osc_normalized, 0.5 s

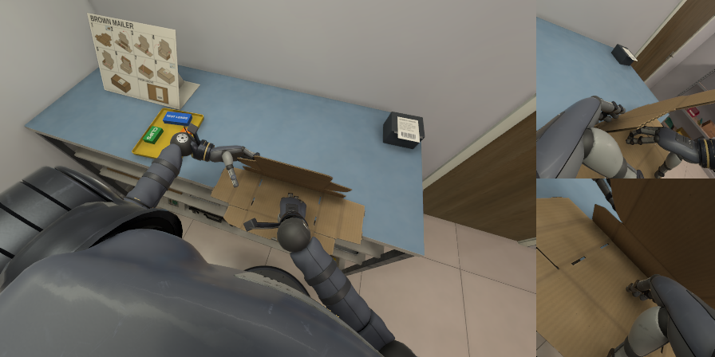R 336 80 816, 1 0 -100, 94 33 1, 96, tips 15 -12 123, 21 106 124, 4 107 125, -12 107 122, -28 104 102. L 385 225 919, -37 -89 -28, -93 35 13, 96, tips 15 12 123, 21 -106 124, 4 -106 125, -13 -107 122, -28 -104 102. Base. Head 26 60. Camera 107 29 1465, 45 22 -87, 44 -90 0

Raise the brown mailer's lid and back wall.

[0.000, 0.000, 0.000, 0.000, 0.000, 0.000, -1.00, 0.000, 0.000, 0.000, 0.000, 0.000, 0.000, 0.004, -0.006, 0.006, 0.000, 0.000, 0.000, 0.000, 0.000, 0.000, 0.329, 0.060, 0.096, -0.300, 0.467, 0.161, -1.00, 0.000, 0.000, 0.000, 0.000, 0.000, 0.000, 0.000, 0.000, 0.000, 0.000, 0.000, 0.000, 0.000, 0.000, 0.000, 0.000, 0.000, 0.000, 0.000, 0.000]
